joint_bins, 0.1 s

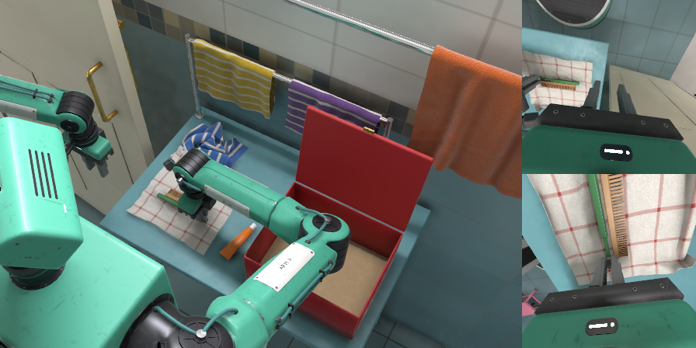R joints 65 7 -96 89 -114 81 -7, 484 84 25, -1 0 -100, 100 3 -1, 9. L joints 102 70 -122 133 79 -73 63, 398 321 164, -1 1 -100, -1 100 1, 33. Torso joints 690. Base. Camera -87 -480 1328, 48 31 -82, 53 -85 -1

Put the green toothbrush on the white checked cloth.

128 128 128 128 127 128 129 19 128 128 128 128 128 128 128 76 128 128 128 128
